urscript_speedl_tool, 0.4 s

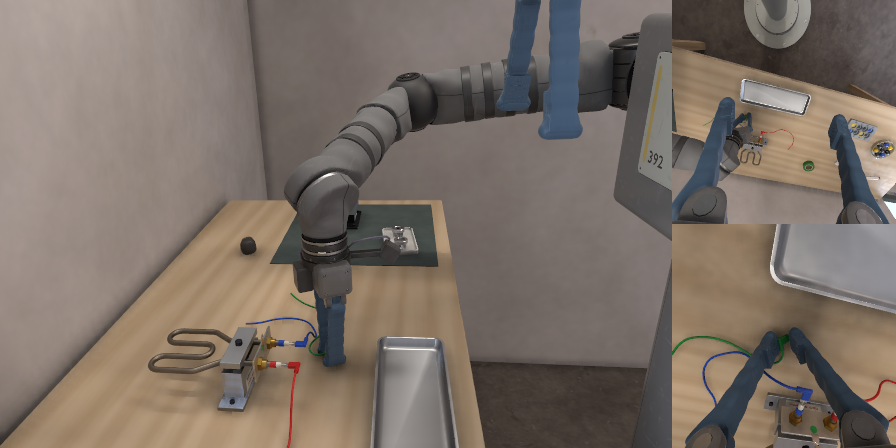R -29 468 645, 0 100 -1, 28 -1 -96, 15. L 188 96 505, 0 100 0, -3 0 -100, 124. Camera 1322, -2 38 93, 100 5 0

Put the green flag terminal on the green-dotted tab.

speedl(in_tool([-0.001, 0.002, 0.001, -0.01, 0.00, 0.01]), a=5) # right
rq_move(237) # right
speedl(in_tool([0.000, 0.000, 0.000, 0.00, 0.00, 0.00]), a=5) # left
rq_move(0) # left
